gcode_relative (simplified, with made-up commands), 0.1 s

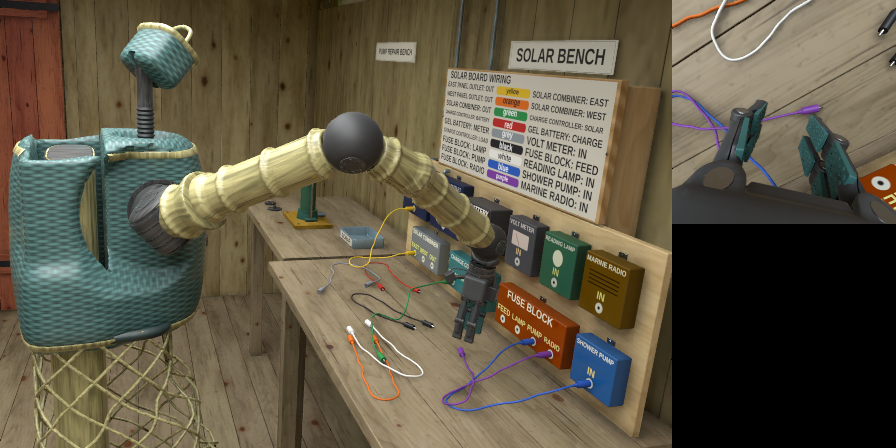R 764 -461 96, -7 8 -99, 77 64 0, 54. Base. Camera -95 -1675 726, 36 90 -26, 93 -36 5

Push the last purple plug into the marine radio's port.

G91 G1 X1.7 Y4.5 Z-5.3 A0.0 B-0.2 C-9.9 S53.7
